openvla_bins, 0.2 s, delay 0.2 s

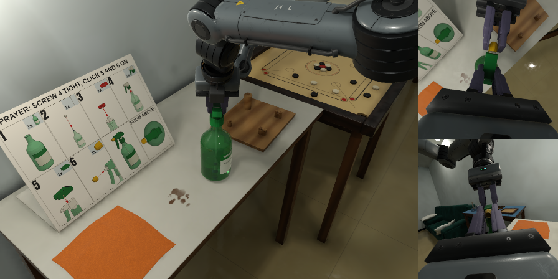R 21 -121 903, -2 38 -93, -100 -2 2, 18. L 19 -81 856, 1 48 88, 100 2 -2, 23. Base. Camera 705, 0 -78 -63

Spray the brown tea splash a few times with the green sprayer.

128 127 129 128 128 128 128 128 128 128 128 128 128 0 128 128 128
